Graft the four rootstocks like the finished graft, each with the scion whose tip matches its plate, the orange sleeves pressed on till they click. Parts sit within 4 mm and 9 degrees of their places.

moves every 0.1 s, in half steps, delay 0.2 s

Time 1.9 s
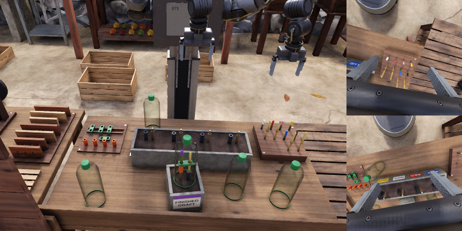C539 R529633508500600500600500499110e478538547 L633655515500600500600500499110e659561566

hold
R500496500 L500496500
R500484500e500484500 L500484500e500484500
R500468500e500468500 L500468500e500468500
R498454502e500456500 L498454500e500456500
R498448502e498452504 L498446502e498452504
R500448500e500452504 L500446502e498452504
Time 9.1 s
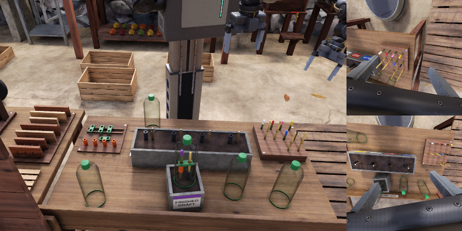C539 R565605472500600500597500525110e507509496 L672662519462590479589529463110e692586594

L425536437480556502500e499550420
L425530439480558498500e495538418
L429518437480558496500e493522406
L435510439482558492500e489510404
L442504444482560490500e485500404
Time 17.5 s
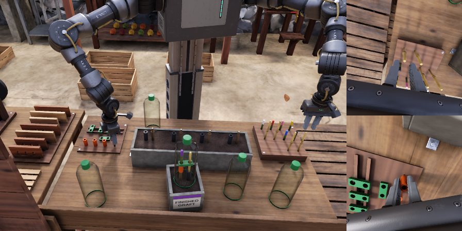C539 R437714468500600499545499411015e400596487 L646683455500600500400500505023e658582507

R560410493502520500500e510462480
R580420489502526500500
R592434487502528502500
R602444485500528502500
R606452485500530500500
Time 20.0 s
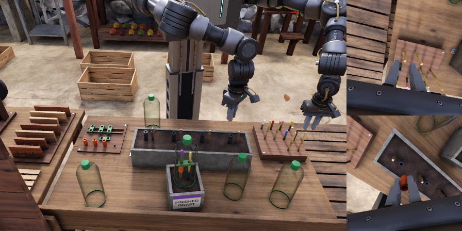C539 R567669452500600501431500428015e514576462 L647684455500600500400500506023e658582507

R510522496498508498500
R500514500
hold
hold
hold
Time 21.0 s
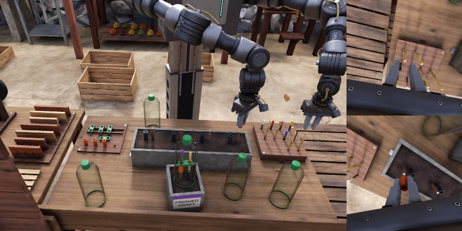C539 R573677451500600500425500434015e520583465 L647684455500600500400500506023e658582507

R502520500
R500518500
R498518500
R498516500
R500514502
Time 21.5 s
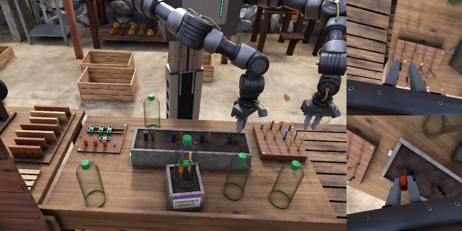C539 R573683451499600500425500433015e521587466 L647684455500600500400500506023e658582507

hold
R500502500
hold
hold
R500506500 L498510502
R500512500 L498522502500498500500
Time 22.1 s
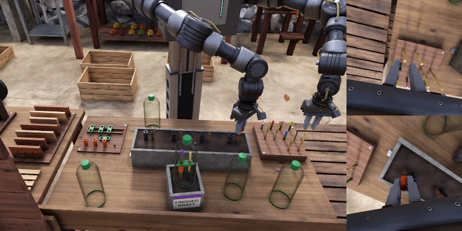C539 R573685451499600500425500433015e521588467 L647684455500600500400500506023e658582507

R500516500 L498536502
R500518500 L498542500
R500520500 L498546500
R500526500 L500544498
L502536496
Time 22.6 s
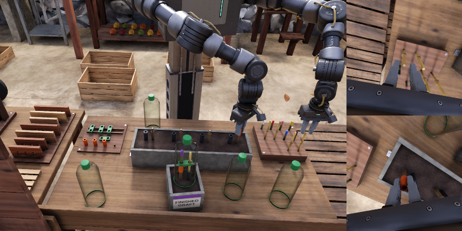C539 R573687451499600500425499434015e522590467 L646692456500600500400500505023e657588505

L502526496
R500518500
R500510500
R500504500
R500498500
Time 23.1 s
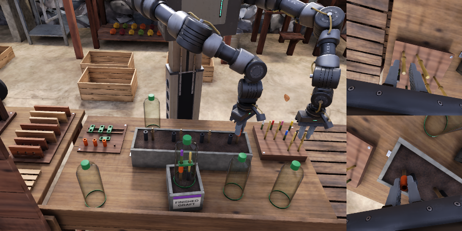C539 R573687451499600500425499433015e522590467 L646698456500600500400500505023e655592505

L500500498
hold
hold
R500496500500500500515 L500500500500500500484
hold
hold
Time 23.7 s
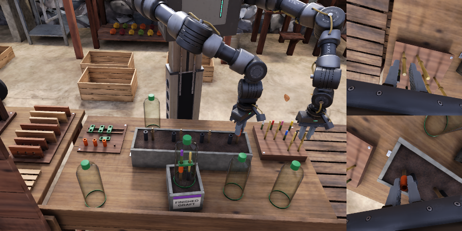C539 R573687451500600500425500433015e521590467 L646698455500600500400500505023e655592505

R500500502
hold
hold
R498498500 L500498500
R498488500 L500488500500500500497
R500474500 L500472500
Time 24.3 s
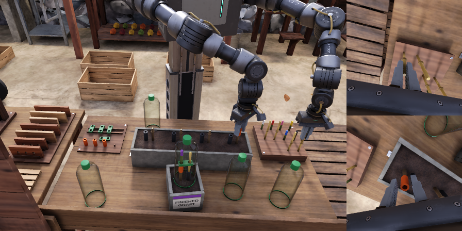C539 R573687451499600500425500433030e521590467 L646698455500600500400500505007e655592505

R500452502 L498450502
R496436500 L498430502
R488434496 L498410498
R474446492 L494400494
R454464484 L482394486
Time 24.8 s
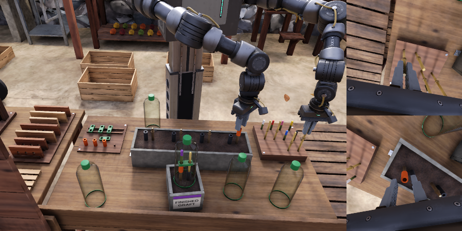C539 R573676451500600500425500433030e518581465 L646686455500600500400500505007e659582507

R430480475 L468396476502500500500e476428488
R408498471 L446408464e456442474
R396510471 L426422457e442456465
R388520475 L412438457e434470461
R392524481 L406450459e426476459
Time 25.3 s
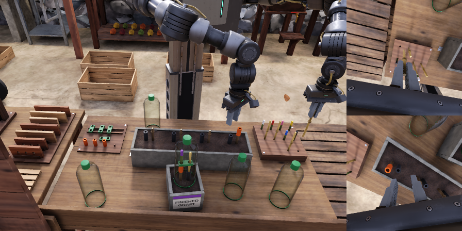C539 R557670446499600500425499433030e499576457 L638660449500600500400500505007e652566503

R394526485 L398460467e422478461
R394528487 L394468475
R392528489e406506495 L392472485
R390528493e406506499 L386476495e426478477
R392528497e406508505 L386482505e430476481
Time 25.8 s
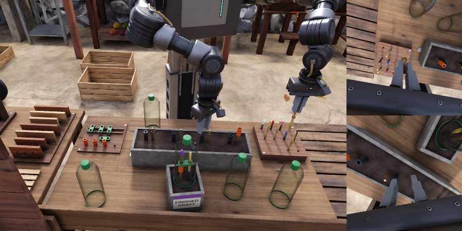C539 R528676441500600500425500433030e474578453 L612648440500600500400500505007e633561494

R392528499 L388486515
R392528503 L390492529
R392528505 L394498539e448488492
R394526507 L406512545e452490494
R390526511 L418524547502502502500e460504492
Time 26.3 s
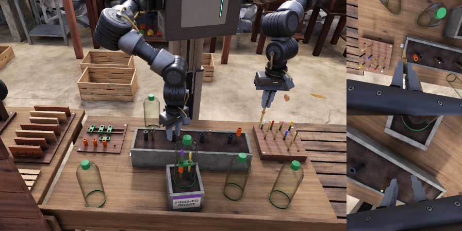C539 R499684440500600500425500433030e449581456 L582645444500600500400500505007e617557490

R392526515 L442536539
R392524517e402524547 L464544526
R394524519e406526551 L486540514500500500500
R392524521e414514553 L496526506
R394522525500500500500 L500512502
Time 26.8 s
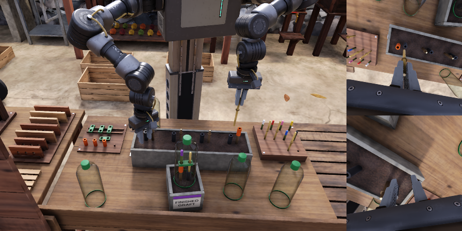C539 R471691443500600500425500433030e424586466 L566653453500600501400500506007e611561488

R396522531e419514563
R396520535e423518567
R396520535e431512567
R398520537e437502567
R400520541
